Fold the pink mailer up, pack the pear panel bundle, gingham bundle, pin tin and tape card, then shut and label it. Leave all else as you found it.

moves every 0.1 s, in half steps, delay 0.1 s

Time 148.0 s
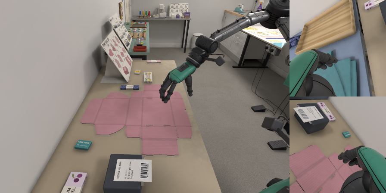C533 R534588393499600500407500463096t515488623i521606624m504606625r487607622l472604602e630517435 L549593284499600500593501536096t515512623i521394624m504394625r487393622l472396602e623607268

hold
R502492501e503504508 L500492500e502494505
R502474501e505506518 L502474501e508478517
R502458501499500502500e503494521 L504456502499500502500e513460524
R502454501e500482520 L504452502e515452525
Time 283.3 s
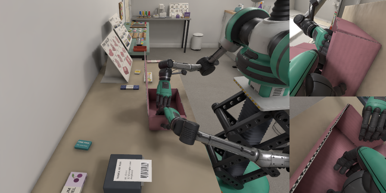C533 R526631436489599499500499400040t515520624i521575625m504575625r487575622l473577609e596603502 L520625395449575542477536409009t518462623i520436624m504439625r487438621l472435609e613599324

Li501508498
Lt499488496m500502499
Li501507498
Li500507499
hold
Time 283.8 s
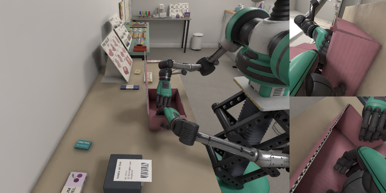C533 R526631435489599499500499400040t515520624i521575625m504575625r487575622l473577609e596603502 L520625395449575543477536410010t518462622i520436624m504439625r487438622l472435609e613599324

hold
L496530503
hold
L496530505
Ri500501500
Rt506495500 L495530506
hold
L494532508
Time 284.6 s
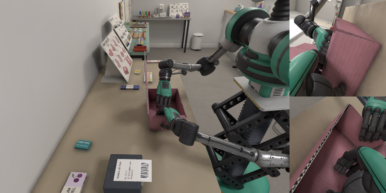C533 R526631435489599499500499400041t515519624i521574625m504575625r487575622l473577609e596603502 L520625395449574543477536410011t518463622i520436624m504439625r487439622l472435609e613599325

Rt506497501
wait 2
Rt506498501i500502501 L493530506t500480492i501512497m500505498r501503499
L494530504t501472487i501516495m500507497r501504498l500502500
Rt507499501
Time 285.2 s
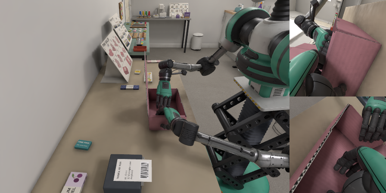C533 R526631435489599499500499400041t515518624i521574625m504575625r487575622l473577609e596603502 L520625395449574543476536410010t518463622i520436624m504439625r487439622l472435609e613599325

Lt501472487
Ll500503499
hold
hold
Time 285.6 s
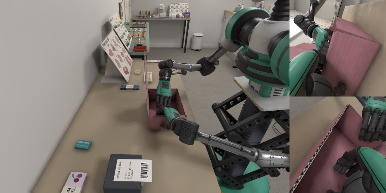C533 R526631435489599498500498400040t515519624i521574626m504575625r487575622l473577609e596603502 L520625395449575542477535409006t518462622i520440623m504442624r488440621l472436609e613599324

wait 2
Rt507499501i501502500 L494530504
L493530501
Rt507499502 L494530499
Ri500501500 L493528497
L494528495
Rt507498501i500499500 L493528492
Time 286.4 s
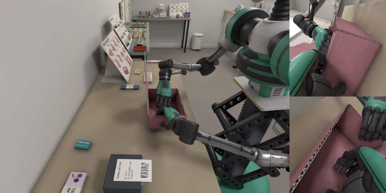C533 R526631436489599499500499400040t515521625i522576625m504575625r487575622l473577609e596603502 L520625395449575542477535409006t518462622i520440623m504442624r488440621l472436609e613599324

Rt507497501
L494528490
Rt507496501i499499500
hold
Rt507495500
Lt500492496i500501500m500501500r500501500l499500500
Rt507494500 Lt498515500i500501500m500501500r500501500
Rt507495501 Lt499516500i500501500m500501500r500501500
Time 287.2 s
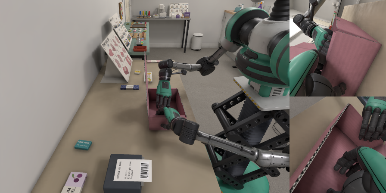C533 R526631436489599499500499400039t515521624i521574625m504575625r487575622l473577609e596603502 L520625395449575541477535409007t518461622i520438623m504441624r488439621l472435609e613599324

Rt507495501i501501500 Lt499519500
Lt500506500
Lt500496501r500501499
Lt500491501
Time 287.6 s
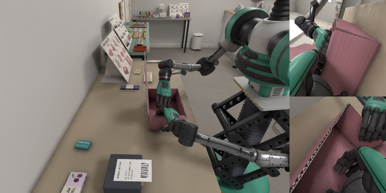C533 R526631436489599498500498400039t516520624i521574625m504575625r487575622l473577609e596603502 L520625395449574544476537410027t517479622i520434624m504440625r488439621l472435609e613599325

hold
Lr500501500
Rt506495502 Lt500498500m500502499
Ri500501501
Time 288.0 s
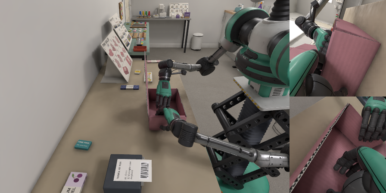C533 R526631436489599499500499400039t516520624i521574625m504575625r487575622l473577609e596603502 L520625395449574545475537411018t517470623i520434624m504439625r488438621l472435609e613600325

hold
hold
Lt498503502i501495502m500499501r500499500l501501500
Lt498500502
Rt505494501
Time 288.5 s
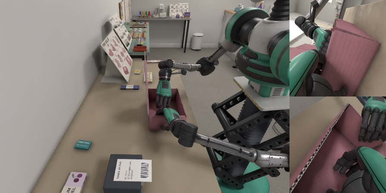C533 R526631436489599499500499400039t516520625i521574626m504575625r487575622l473577609e596603502 L520625395449574545475537411022t516471624i520429625m504438626r488437621l472435609e613600325

Lt499495500i501501500m500501499
Ri500502500 Lt500495500i501502500l500501500
L496524494t500495500i501502500
Lt500496500i501501500r500501500
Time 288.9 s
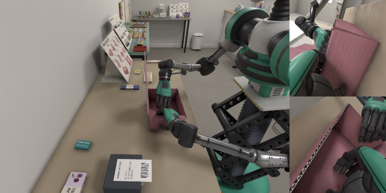C533 R526631436489599499500499400039t515520625i521574626m504575625r487575622l473577609e596603502 L520626395449573545475537411021t515466624i520424626m504436626r488436622l472434609e613600325

Lt500499500
Ri499502500 Lt501488496i501509499m500505499r500502499
L496522494t503476490i501517497m500508497r500504499l501502499
Lt504467483i500522495m501511495r500505498l501503499
Lt504469484
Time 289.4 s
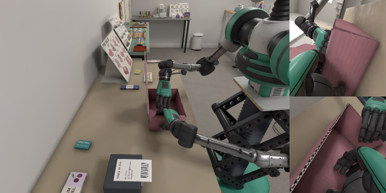C533 R526631435489599499500499400040t515520625i520575625m504575625r487575622l473577609e596603502 L520626395449573545475537411016t515463624i520426625m504438626r488437621l472434609e613600325

Li501514497r500502499l500502500
Lm500506497r500502500
Rt505494500i501501499 Lt503473487i501509499m500505498
L496524494t503477489i500507499m500504498r500501500
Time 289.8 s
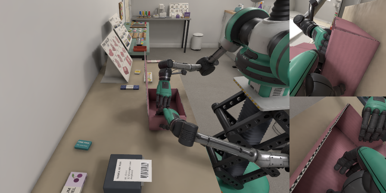C533 R526631436489599499500499400040t515520624i520575625m504575625r487575622l473577609e596603502 L520626395449574543477536410010t515462623i520433623m505441624r487438621l473434609e613599325

Ri501500500 Lt502480491i500506500r500499500
Rt504494501 L497526496t502482492i501505500m500503499
L497528496t502483493i501505500l500502500
L496528498t502484494i501505500r500501500
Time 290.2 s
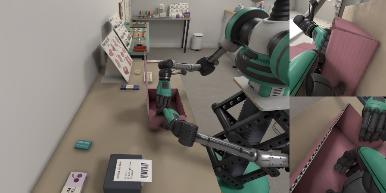C533 R526631435489599499500499400041t515519623i521575625m504575625r487575622l473577609e596603502 L520626395448574543477536410012t515462623i520430624m505441624r487438621l473434609e613599325

Ri501500501 L496530498t502485494m500502499
Rt504496502 L496530500i501506500
L496530500
L496530500t502486495
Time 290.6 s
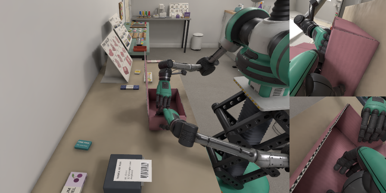C533 R526631435489599498500498400041t515519624i521574625m504575625r487575622l473577609e596603502 L520626395448574543476536410013t515463623i520428624m505441624r487438621l473434609e613600325

Lr500499500
Rt504497501
hold
hold
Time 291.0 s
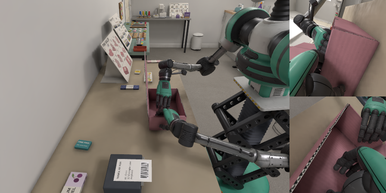C533 R526631435489599499500498400040t515519624i521574626m504575625r487575622l473577609e596603502 L520626395449574543476536410014t515463623i520428624m505441624r487437621l473434609e613600325

L496530500i501506499r500501500
hold
L495532502
Ri500500499
